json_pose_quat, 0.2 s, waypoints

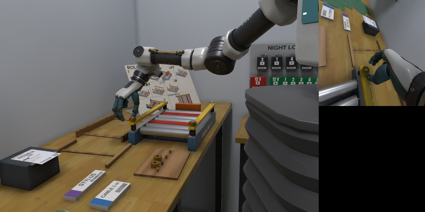R 460 -572 108, 3 2 -100, 83 56 4, 34, tips 13 24 124, 24 72 125, 7 73 125, -10 40 66, -22 39 60. Base. Camera 309 451 380, 3 -97 -22, -100 -2 -4
{"arm": {"position": [0.460, -0.572, 0.108], "rotation": [0.010, 0.471, 0.882, 0.015], "gripper": 0.034, "thumb": [0.013, 0.024, 0.124], "index": [0.024, 0.072, 0.125], "middle": [0.007, 0.073, 0.125], "ring": [-0.010, 0.040, 0.066], "little": [-0.022, 0.039, 0.060]}, "base": [0.000, 0.000, 0.000]}

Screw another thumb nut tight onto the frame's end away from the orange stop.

{"arm": {"position": [0.443, -0.569, 0.108], "rotation": [0.013, 0.470, 0.882, 0.018], "gripper": 0.035, "thumb": [0.015, 0.022, 0.125], "little": [-0.021, 0.039, 0.060]}}
